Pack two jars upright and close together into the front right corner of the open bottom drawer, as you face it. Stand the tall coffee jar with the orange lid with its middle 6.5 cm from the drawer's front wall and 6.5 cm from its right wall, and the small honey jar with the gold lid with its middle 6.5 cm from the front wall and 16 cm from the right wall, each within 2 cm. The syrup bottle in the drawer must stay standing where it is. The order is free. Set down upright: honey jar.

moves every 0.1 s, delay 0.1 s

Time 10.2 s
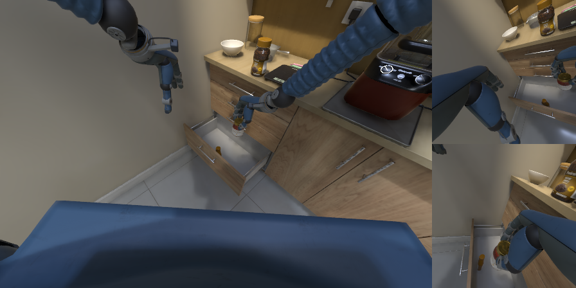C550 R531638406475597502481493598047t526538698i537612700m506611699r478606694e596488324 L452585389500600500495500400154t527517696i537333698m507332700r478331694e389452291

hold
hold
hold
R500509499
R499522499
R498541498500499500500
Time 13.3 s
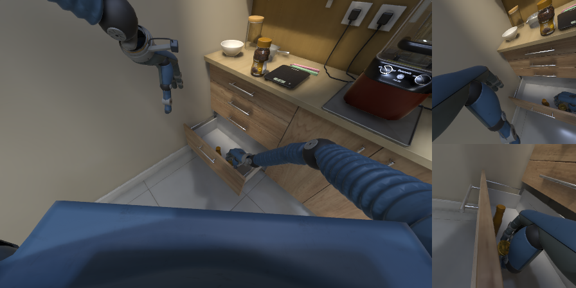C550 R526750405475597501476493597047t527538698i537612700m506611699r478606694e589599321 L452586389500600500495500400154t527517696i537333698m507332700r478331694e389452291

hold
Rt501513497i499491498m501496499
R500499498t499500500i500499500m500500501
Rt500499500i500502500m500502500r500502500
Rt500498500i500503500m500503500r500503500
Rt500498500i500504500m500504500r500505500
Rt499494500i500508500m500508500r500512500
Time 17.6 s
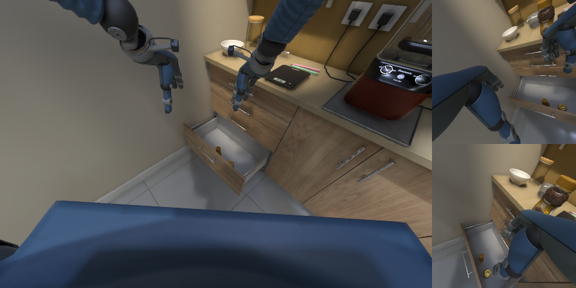C550 R524600410478597490513513598093t526516698i537634700m507634700r478635694e551458301 L452586389500600500495500400154t527517696i537333698m507332700r478331694e390452291

R500430499
R500430499
R500431499
R501431500
R502431501
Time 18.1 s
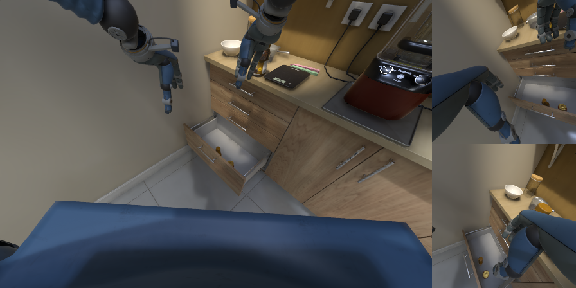C550 R524570411478597490513513598093t526516698i537634700m507634700r478635694e549448288 L452586389500600500495500400154t527517696i537333698m507332700r478331694e390452291

R506432506500500501500
R511434514500501501500
R518443525500505501500
R526454536500510500500
R531469544500514500500
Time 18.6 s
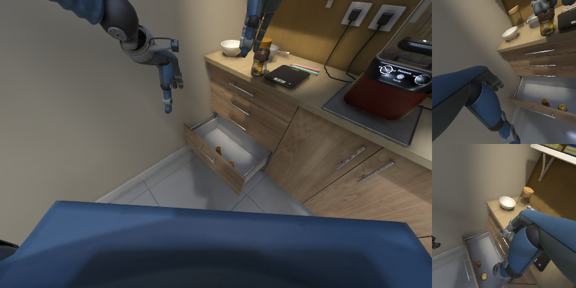C550 R528543417477597490516514598093t526516698i537634700m507634700r478635694e550447286 L452585390500600500495500400154t527517696i537333698m507332700r478331694e390452292

R535481550500515500500
R537490553501515500500
R538495554501515500500
R538499552502514500500
R538503548502512500500
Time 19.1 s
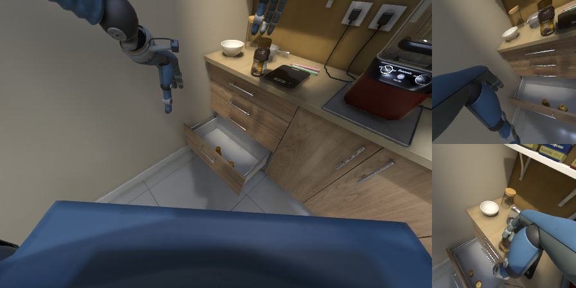C550 R543536439475597494538516591093t526516698i537634700m507634700r478635694e552462305 L452586389500600500495500400154t527517696i537333698m507332700r478331694e389452291

R534507540503509500500
R529510530
R520509519
hold
hold
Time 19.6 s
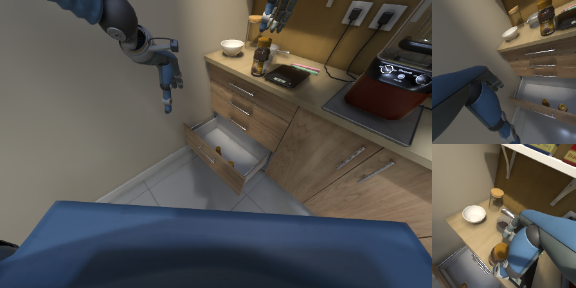C550 R555539455475597497546515587093t526516698i537634700m507634700r478635694e558474316 L452585389500600500495500400154t527517696i537333698m507332700r478331694e389451290

hold
hold
hold
hold
R502499498
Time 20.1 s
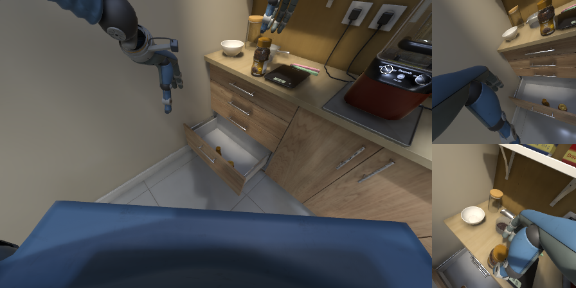C550 R555539455475597498547513587093t526516698i537634700m507634700r478635694e558473316 L452585389500600500495500400154t527517696i537333698m507332700r478331694e389452291

R502498497
hold
R502498497
hold
hold
hold
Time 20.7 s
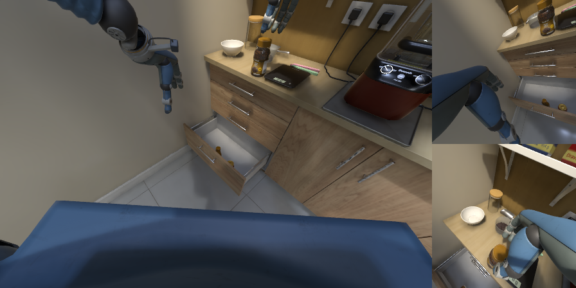C550 R556539455475597498547513587093t526516698i537634700m507634700r478635694e558473316 L452585389500600500495500400154t527517696i537333698m507332700r478331694e389452291

R501508498
R501518498t500508500i500496500m500496500r500496500
R500528498i500489500m500489500r500489500
R500530498t500511500i500489500m500488500r500488500
R500528498t500511500i500488500m500488500r500488500
R501523498t500510500i500487500m500488500r500488500
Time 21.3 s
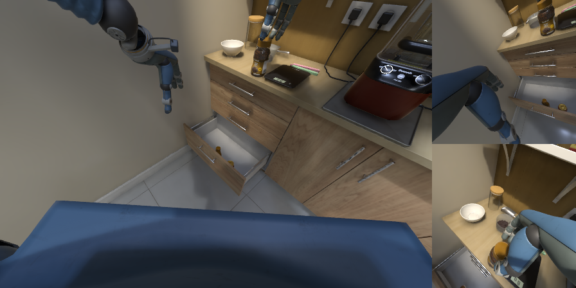C550 R556549455475597498547514587072t527526698i537624700m507623700r478623694e557473316 L452586389500600500495500400154t527517696i537333698m507332700r478331694e389452291

R501514497t500509500i500500499m499500500r500489500
Rt500498500i500499500m499500500r500495500
Rt500507498i500494499m500498499
Rt501516496i499485498m501492498
Rt502525495i499483497m501492498
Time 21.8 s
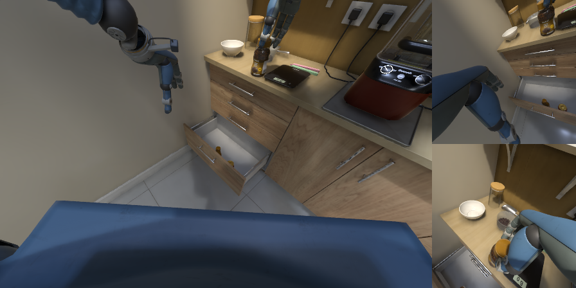C550 R556554455475597499547513587059t526532698i537618700m507617699r478613694e556473316 L452585389500600500495500400154t527517696i537333698m507332700r478331694e389452291

hold
R501499498499500500500t502525495i500481497m500491498r500498500
hold
hold
Rm500491498
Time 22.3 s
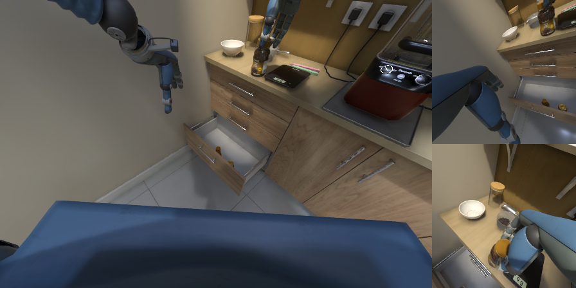C550 R556554455476597499547513587057t526534697i538618700m507617699r478611694e556474316 L452586389500600500495500400154t527517696i537333698m507332700r478331694e389452291

R500498497
R500491497
R499482495
R496472487
R490465476
R482470461
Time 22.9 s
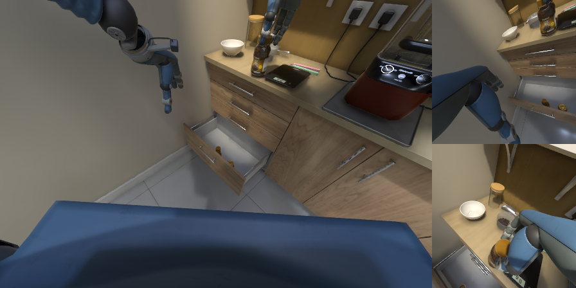C550 R554548451475597498547514587057t526534697i538618700m507616700r478611694e554469312 L452586389500600500495500400154t527517696i537333698m507332700r478331694e389451290

R477481450
R474492443e481466460
R476500440e491467459
R480506439e500469461
R485511439e504473464
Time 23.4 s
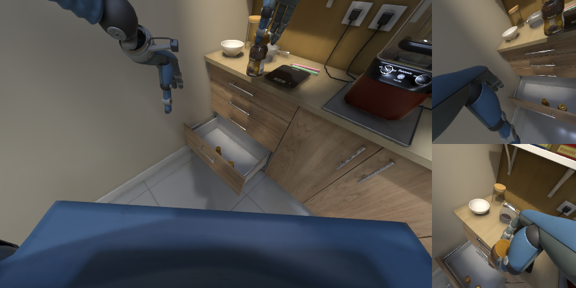C550 R544545428476597500547512587057t526534697i538618700m507616700r478611694e547451290 L452586389500600499495499400154t527517696i537333698m507332700r478331694e389452291

R490518439e503478467
R494523441
R499528442
R501529446
R503525454t504525495i499482496
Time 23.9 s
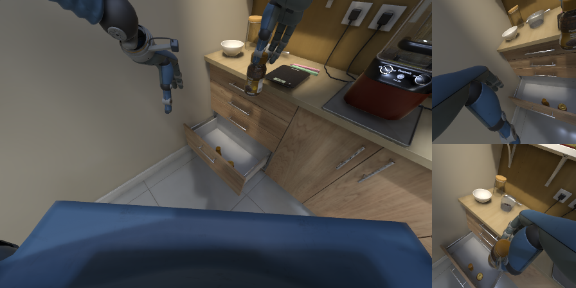C550 R541556403476597500547512587057t526534697i538618700m507616700r478611694e546441272 L452586389500600499495499400154t527517696i537333698m507332700r478331694e389452291

R503519464
R503510479
hold
R501498498
hold
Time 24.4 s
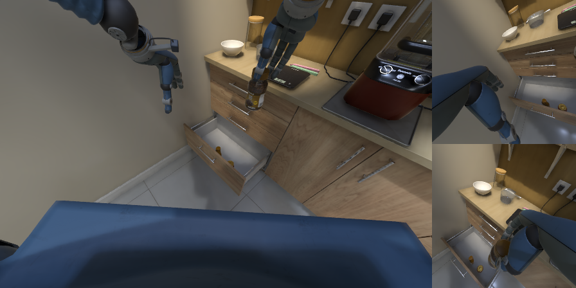C550 R542562393475597499547513587057t527534697i537618700m507616700r478611694e546439268 L452586390500600500495500400154t527517696i537333698m507332700r478331694e389452292

hold
hold
hold
R501496499
hold
hold
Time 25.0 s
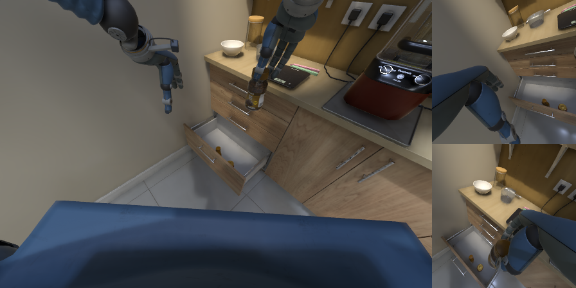C550 R542562393475597498547514587057t527534697i537618700m507616700r478611694e546439268 L452586389500600500495500400154t527517696i537333698m507332700r478331694e389452291

hold
hold
R501509499
R501522498500499500500t502525495
R501541497500497500500
R501553498500496500500
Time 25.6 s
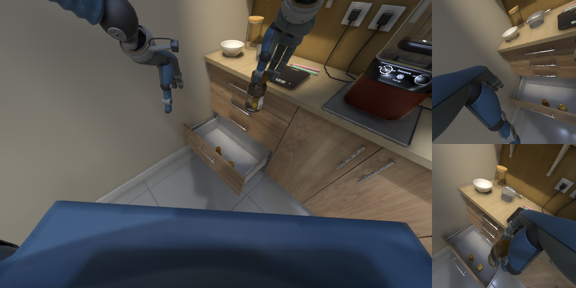C550 R542569393476597497545514588057t527534698i537617700m507616700r478611694e546441272 L452586390500600500495500400154t527517696i537333698m507332700r478331694e389452292

R502561497500496500500
R502564496501496501500
R503564496501496500500
R503564496501497500500
R502564496500497500500
